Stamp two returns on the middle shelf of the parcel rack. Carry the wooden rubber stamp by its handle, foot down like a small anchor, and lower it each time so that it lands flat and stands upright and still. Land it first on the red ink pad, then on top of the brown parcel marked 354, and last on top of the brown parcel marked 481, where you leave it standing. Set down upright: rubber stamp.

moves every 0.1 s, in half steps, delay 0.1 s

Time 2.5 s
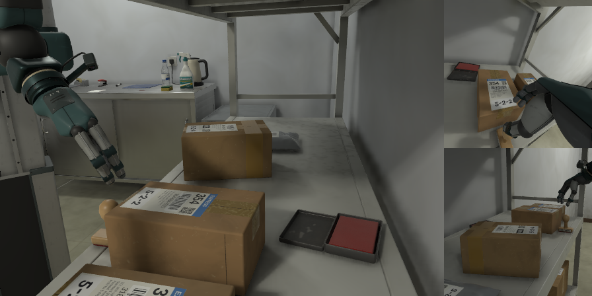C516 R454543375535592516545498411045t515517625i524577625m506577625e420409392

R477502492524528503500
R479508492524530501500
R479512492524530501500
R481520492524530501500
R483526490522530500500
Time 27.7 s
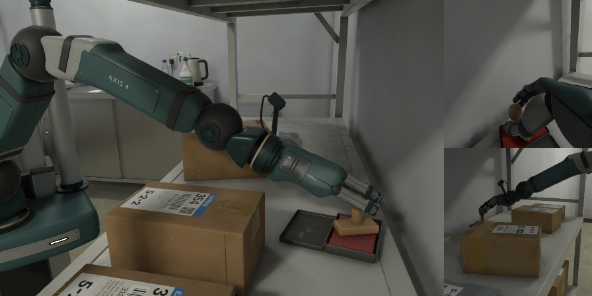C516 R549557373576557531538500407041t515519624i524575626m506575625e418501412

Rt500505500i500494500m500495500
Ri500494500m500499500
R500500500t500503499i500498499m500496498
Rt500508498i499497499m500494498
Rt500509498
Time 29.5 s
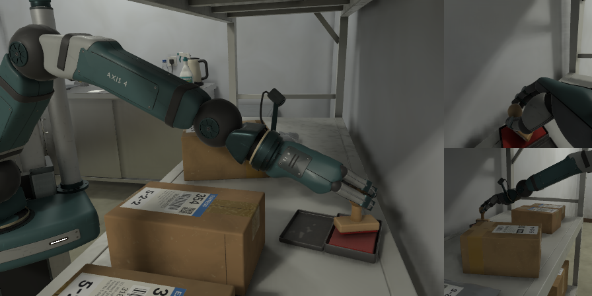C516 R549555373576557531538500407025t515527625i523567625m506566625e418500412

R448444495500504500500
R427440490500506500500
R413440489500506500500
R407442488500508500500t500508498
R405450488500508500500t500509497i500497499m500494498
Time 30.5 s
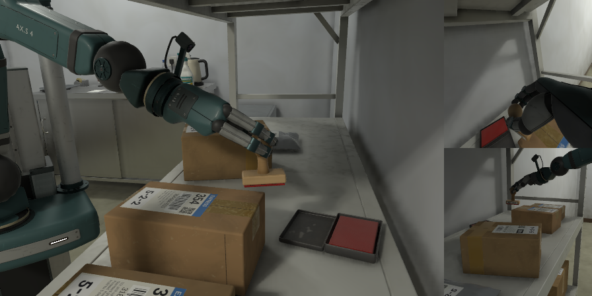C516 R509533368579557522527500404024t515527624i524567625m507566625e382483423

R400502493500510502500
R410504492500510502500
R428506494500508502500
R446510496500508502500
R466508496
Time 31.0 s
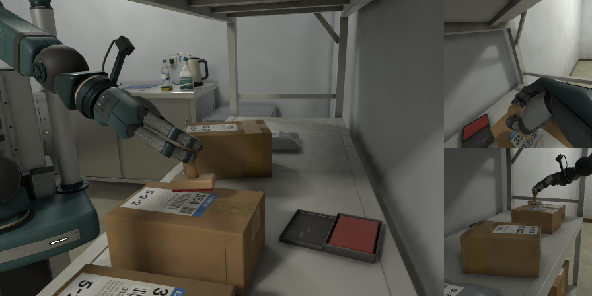C516 R485533367581557514518500402024t515527624i524567625m507566625e364481433

Rt500506499i500499500m500495499
hold
hold
hold
R498510500
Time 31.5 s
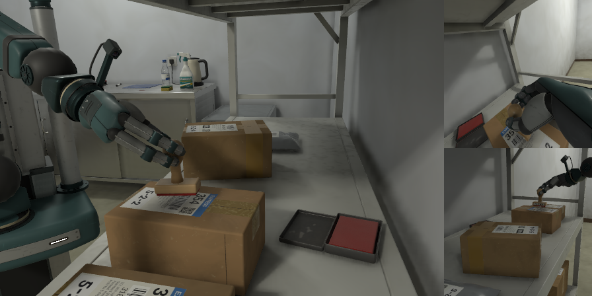C516 R481534366581558513516500401025t515527624i524567625m507567626e361482435

R498520500
R500520500502500500500
R500514500
R500510502
R500510500t501505499m499496499
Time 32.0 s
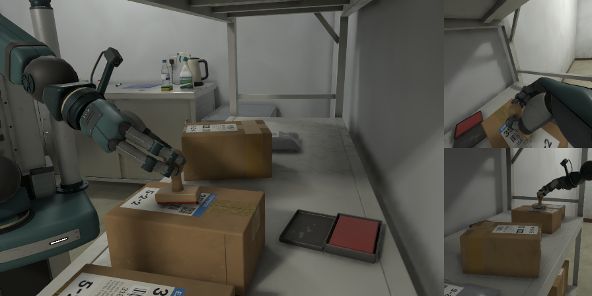C516 R481538366581558513516500401025t515527624i524567625m507567626e362482434

R500508500500500500500t500502500i500499500m500499500
Rt499499500i500501500m500501500
Rt499497500i500503500m500504500
Rt499495500i500505500m500506500
Rt500492500i500508500m500508500
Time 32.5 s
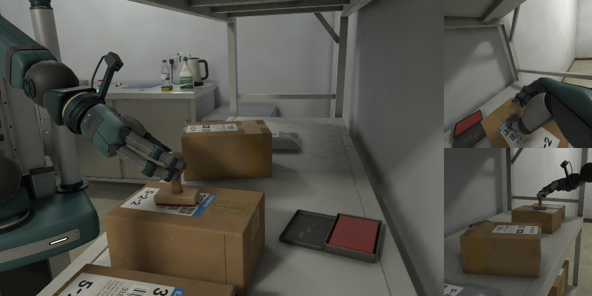C516 R481539366581558513516500401028t515525624i524569625m507568626e363482434

Rt500494500i500505500
Rm500503499
hold
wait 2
R500498500
hold
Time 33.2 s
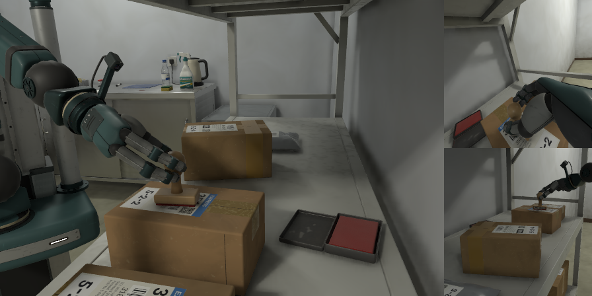C516 R481539366581558513516500401042t515518624i524576625m507576625e363482434

R498496500
hold
hold
R500500498
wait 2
Rt500507500i500494500m500494500
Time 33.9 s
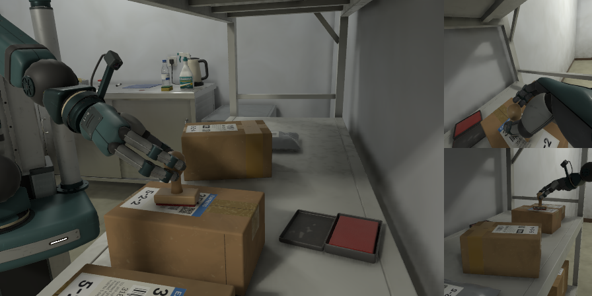C516 R481539366581558513515500401042t515518624i524576625m507576625e363482434

R500498500t500503500i499499500m500499500
Rt500507499i499497499m500498499
R500496498t500505500i500495500m500495500
Rt500504500i500496500m500496500
Rt500503501i500496501m500496501
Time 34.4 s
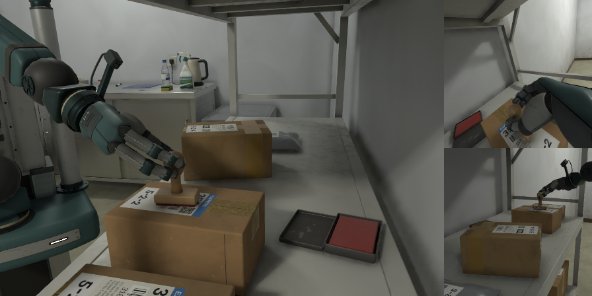C516 R481538366581558513515500401029t515526624i524570625m507570625e362482434

Rt500499500i500495500m500496500
Rm500495500
R500496500t500505498i500499499m500499499
R500492500t501511498i500499499m500500499
R500482500t501514497i499498499m500499499
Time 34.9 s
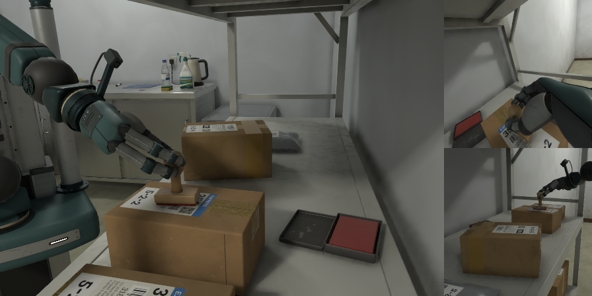C516 R481538366581558513515500401026t515525624i524567625m507567625e362482434

R500474504t501511498m500496499
R505468525500494498500t501509498i499495499m500495498
R511468549500490500500
R520478577500482500500
R526488595500478500500
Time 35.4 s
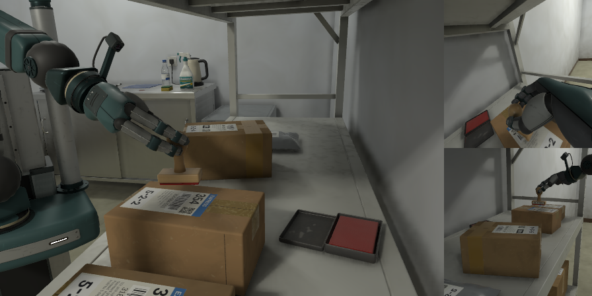C516 R482531373580558517520500402025t515528624i524567625m507568625e359482436

R529498606500476500500
R531502608500474500500
R531504608500474500500
R531504610500474500500
R526500611500474500500
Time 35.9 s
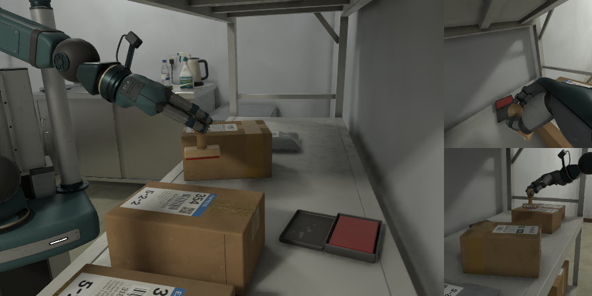C516 R489531399575558533541500409025t515528624i524567625m507568625e355482435

R524496613500474500500
R520490615502474500500
R514486614502474500500
R510486614500474498500
R508488613500474498500
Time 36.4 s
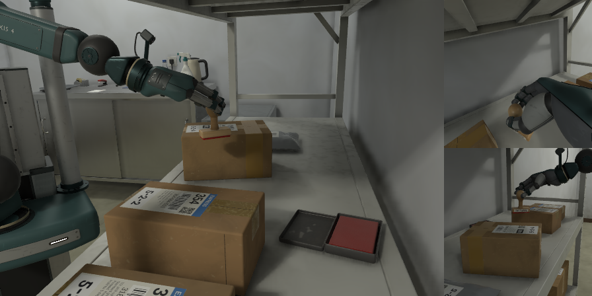C516 R493529427565558549560500420025t515528624i524567625m507568625e354482432

R508492615500474500500
R506496613502474500500
R505502601502478500500
R507504587500480500500
R507508569500484500500
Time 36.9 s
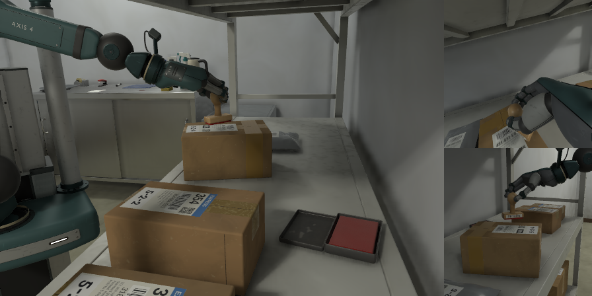C516 R495528453554557561575500434025t515528624i524567625m507568625e357482429

R505510551500490500500
R501506528502494500500
R499502512
hold
hold
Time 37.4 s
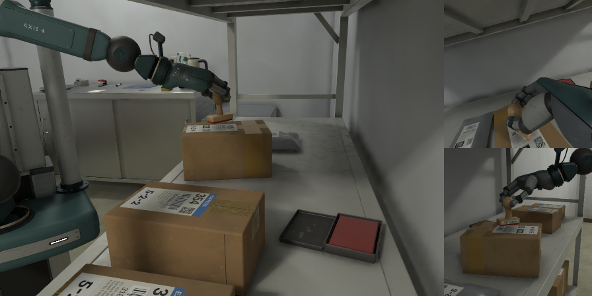C516 R495529462550557565579500439025t515528624i524567625m507568625e360482429

R500508502
R498514502
R498518500
R500514500
R500512500
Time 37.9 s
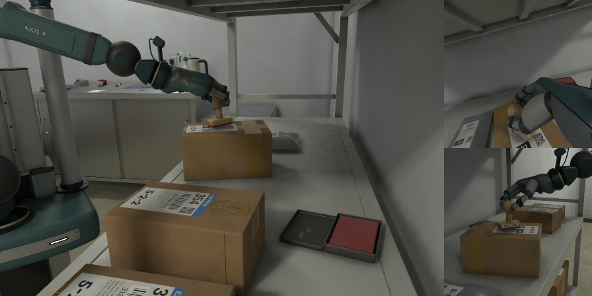C516 R495532462550557565579500439025t515528624i524567625m507568625e361482429

R500510500t502507498i499496499m499496499
Rt501502500i500499500m500499500
Rt499499500i500501500m500501500
Rt499497500i500503500m500503500
Rt499495500i500505500m500505500
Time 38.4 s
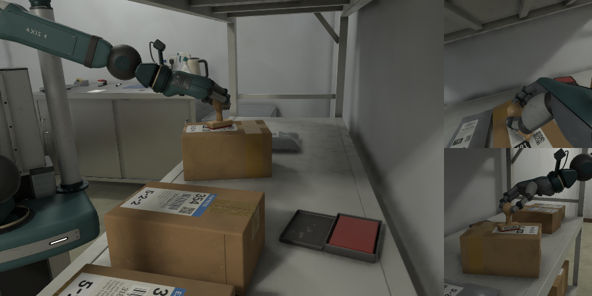C516 R495533462550557565579500439027t516527624i524569625m507569625e361482429

Rt499491500i500507500m500507500
R500500500t500493500i500505500m500504500
Ri500502500
hold
hold
R500498498
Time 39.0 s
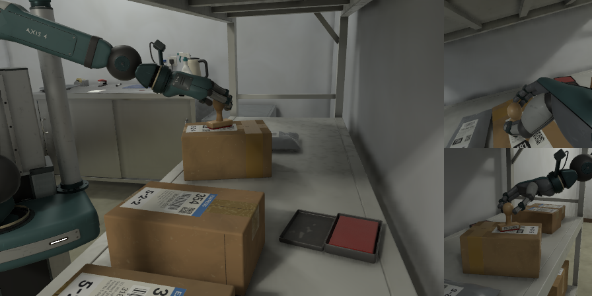C516 R495534462550557565579500439042t515518624i524575625m506575625e362482429

hold
R500498498
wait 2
R490494483500502500500t500494500i500506500m500506500
R480490466500506500500t500491500i500509500m500509500
R475490449500510500500
R478494437500514500500
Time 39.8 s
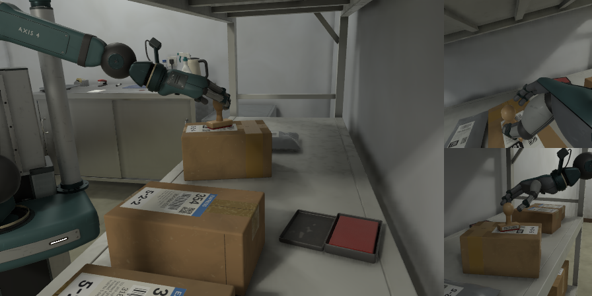C516 R493532458552557563577500437055t515512624i524582626m507582625e358482429

R486500424500518500500
R495502417500520500500
R504508420500518500500
R509510431498516500500
R512510441498514500500
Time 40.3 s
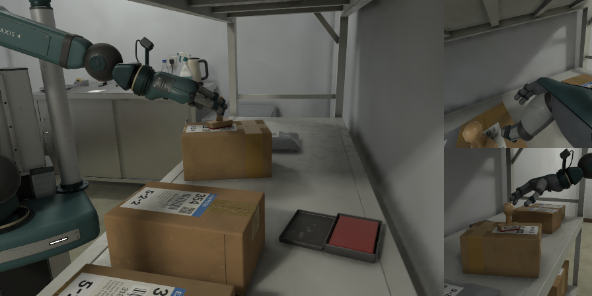C516 R491533439561557555567500426060t515510624i524584625m507584625e353483430

R511508453500510500500
R507506471500506500500
hold
hold
hold
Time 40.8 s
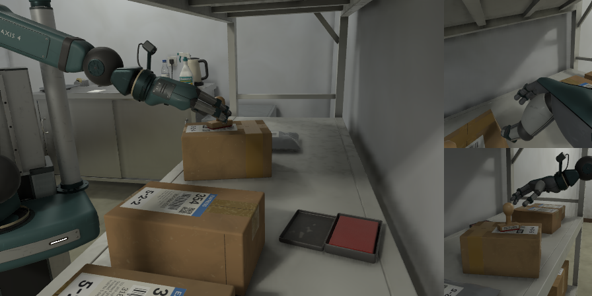C516 R493534431564557551562500422060t515510624i524584625m507584625e355482431

hold
hold
hold
hold
hold
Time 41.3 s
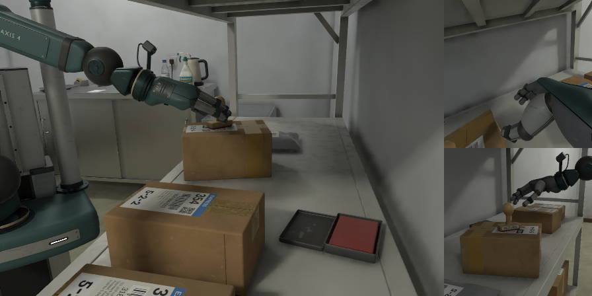C516 R493534431564557551562500422060t515510624i524584625m507584625e355482431

hold
hold
hold
hold
hold
